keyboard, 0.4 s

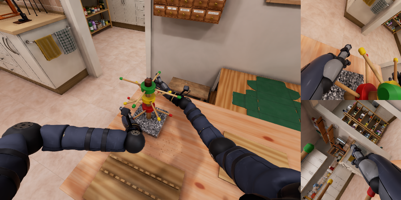R -7 489 561, -98 -14 -11, -9 -9 99, 0, tips 56 104 75, 21 106 124, 4 107 126, -13 107 121, -32 103 103. L -61 508 396, 44 32 84, 86 -42 -29, 0, tips 56 -104 75, 21 -105 125, 4 -106 126, -12 -107 122, -32 -102 104. Base. Head -10 47. Camera 641, 0 73 68, 100 0 0

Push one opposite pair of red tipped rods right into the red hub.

L> d9 f3 w11
